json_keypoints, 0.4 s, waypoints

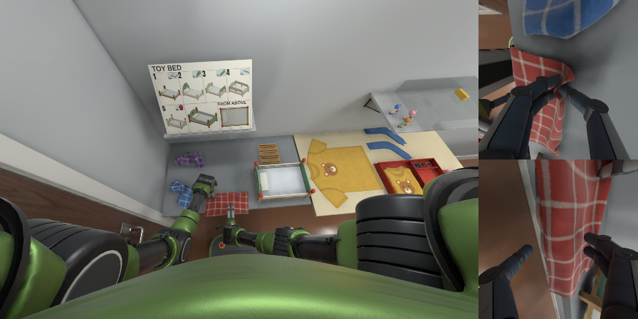R 312 34 -13, 82 0 -57, 57 0 82, 79, tips 0 -49 145, 12 47 147, -12 47 147. L 410 144 28, -29 0 -96, 96 1 -29, 0, tips 0 8 146, 12 -7 148, -12 -5 148. Base. Camera 97 -3 1063, 47 -3 -88, -6 -100 0
{"right": {"points": [213.5, 33.7, 56.1, 283.6, 33.8, -53.2, 340.3, 34.2, 28.1], "thumb": [0.0, -49.0, 145.1], "index": [11.5, 47.1, 147.0], "middle": [-11.5, 47.4, 146.7]}, "left": {"points": [445.3, 144.5, 142.5, 419.7, 144.0, 24.9, 400.6, 143.9, 30.7], "thumb": [0.0, 8.0, 146.3], "index": [11.5, -6.7, 148.0], "middle": [-11.5, -5.4, 147.6]}, "base": [0.0, 0.0, 0.000]}

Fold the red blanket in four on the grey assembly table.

{"right": {"points": [238.1, 68.4, 59.7, 307.2, 68.9, -50.2, 364.5, 70.0, 30.4], "thumb": [0.0, -48.7, 145.1], "index": [11.5, 47.5, 147.0], "middle": [-11.5, 47.0, 146.5]}, "left": {"points": [443.6, 144.5, 143.4, 419.9, 144.1, 25.4, 400.3, 144.0, 31.0], "thumb": [0.0, -11.6, 136.2], "index": [11.5, 9.1, 140.4], "middle": [-11.5, 9.8, 140.2]}, "base": [-0.1, -0.1, -0.001]}
